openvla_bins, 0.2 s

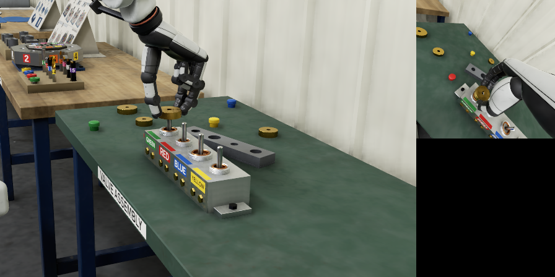R -81 -69 1194, -4 95 31, 73 -18 66, 43, tips 22 32 176, 34 98 178, 9 96 178, -14 60 80, -31 59 72. Base. Camera 1275, 3 -95 -31

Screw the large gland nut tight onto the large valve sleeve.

127 132 129 128 128 128 53 128 128 128 128 128 128 128 128 128 128 128 128 128 128 128 128 128 128
